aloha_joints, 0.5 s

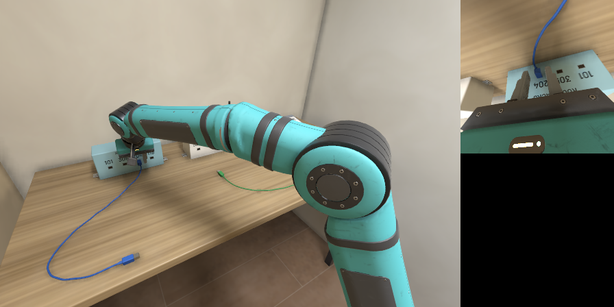R joints -7 21 79 -16 56 36, 959 57 71, 43 -17 -89, 38 92 1, 32. Camera 280 341 498, 55 -66 -51, -76 -65 2
[-0.119, 0.369, 1.382, -0.273, 0.974, 0.620, 0.29]

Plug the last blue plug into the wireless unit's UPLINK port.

[-0.294, 0.286, 1.459, -0.473, 1.242, 1.321, 0.29]
